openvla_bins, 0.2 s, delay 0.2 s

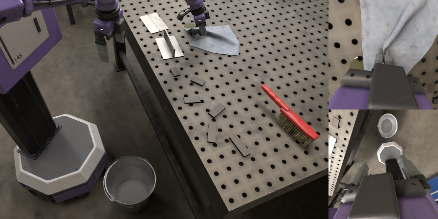R -168 -199 902, -5 60 80, -38 73 -57, 94. L 195 -385 1384, 31 57 76, 3 80 -60, 8. Camera 1683, 5 -60 -80

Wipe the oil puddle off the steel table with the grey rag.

128 128 128 128 128 128 255 118 110 140 128 128 128 19
